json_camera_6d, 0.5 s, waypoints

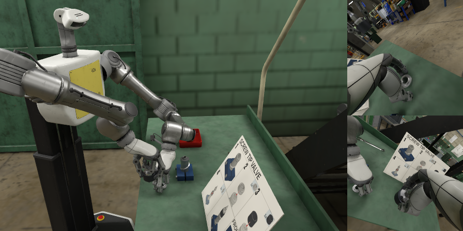R -86 205 1034, 3 91 40, 99 1 -11, 35, tips 14 25 134, 26 77 135, 8 75 136, -11 46 60. L -50 293 1250, 2 92 40, 27 -39 88, 55, tips 13 -15 134, 26 -86 135, 7 -86 135, -11 -44 71. Base. Camera 784, -2 -92 -40
{"right": {"position": [-0.086, 0.205, 1.034], "rotation": [0.108, -0.403, 0.909, 0.994, 0.015, -0.111], "gripper": 0.035, "thumb": [0.014, 0.025, 0.134], "index": [0.026, 0.077, 0.135], "middle": [0.008, 0.075, 0.136], "ring": [-0.011, 0.046, 0.060]}, "left": {"position": [-0.050, 0.293, 1.250], "rotation": [-0.961, -0.088, 0.261, 0.275, -0.390, 0.879], "gripper": 0.055, "thumb": [0.013, -0.015, 0.134], "index": [0.026, -0.086, 0.135], "middle": [0.007, -0.086, 0.135], "ring": [-0.011, -0.044, 0.071]}, "base": [0.000, 0.000, 0.000]}

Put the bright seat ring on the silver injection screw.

{"right": {"position": [-0.086, 0.204, 1.033], "rotation": [0.108, -0.403, 0.909, 0.994, 0.015, -0.111], "gripper": 0.020, "thumb": [0.011, 0.064, 0.119], "index": [0.023, 0.055, 0.128], "middle": [0.007, 0.056, 0.128], "ring": [-0.011, 0.045, 0.060]}, "left": {"position": [-0.050, 0.294, 1.250], "rotation": [-0.961, -0.089, 0.260, 0.274, -0.392, 0.878], "gripper": 0.041, "thumb": [0.014, -0.021, 0.134], "index": [0.026, -0.078, 0.135], "middle": [0.007, -0.078, 0.135], "ring": [-0.011, -0.044, 0.072]}, "base": [0.000, 0.000, 0.000]}
